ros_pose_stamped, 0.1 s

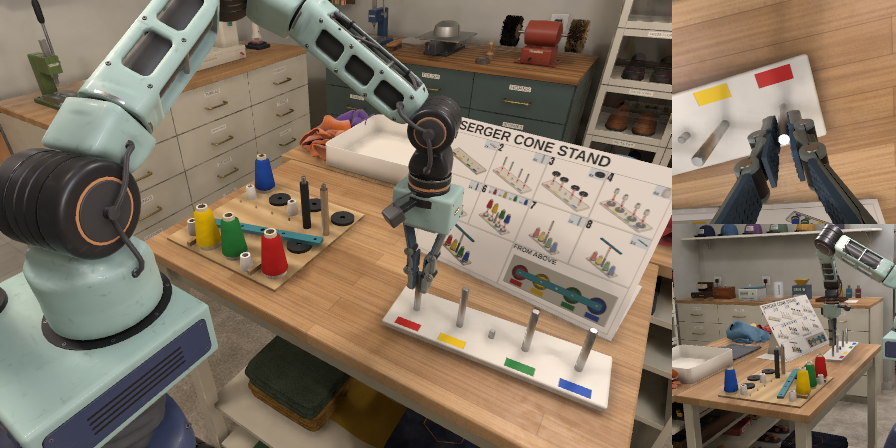R 432 -235 90, 0 0 -100, -6 100 0, 11. Base. Camera -137 -479 597, 67 50 -54, 58 -81 -3
pose: {position: {x: 0.4317, y: -0.2352, z: 0.0898}, orientation: {x: -0.029, y: 1.000, z: 0.001, w: 0.002}}
gripper: {position: 0.0107}
base: {forward: 0.0000, left: 0.0000, turn_left: 0.000}

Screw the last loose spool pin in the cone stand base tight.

pose: {position: {x: 0.4315, y: -0.2351, z: 0.0899}, orientation: {x: -0.028, y: 1.000, z: 0.001, w: 0.002}}
gripper: {position: 0.0066}
base: {forward: 0.0000, left: -0.0001, turn_left: 0.000}
